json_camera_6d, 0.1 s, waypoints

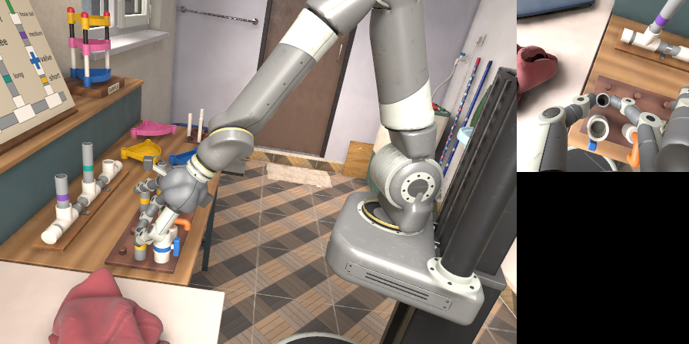R -244 124 777, -68 70 22, -22 -48 85, 20, tips 0 -23 176, 30 124 157, 0 20 178, -30 124 157. Base. Camera 544, 15 -90 -42
{"arm": {"position": [-0.244, 0.124, 0.777], "rotation": [-0.695, -0.536, -0.480, -0.219, -0.478, 0.851], "gripper": 0.020, "thumb": [0.000, -0.023, 0.176], "index": [0.030, 0.124, 0.157], "middle": [0.000, 0.020, 0.178], "ring": [-0.030, 0.124, 0.157]}, "base": [0.000, 0.000, 0.000]}

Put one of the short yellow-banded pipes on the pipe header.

{"arm": {"position": [-0.244, 0.124, 0.778], "rotation": [-0.695, -0.540, -0.475, -0.215, -0.474, 0.854], "gripper": 0.003, "thumb": [0.000, 0.004, 0.163], "index": [0.030, 0.114, 0.165], "middle": [0.000, -0.021, 0.156], "ring": [-0.030, 0.114, 0.165]}, "base": [0.001, 0.000, 0.000]}
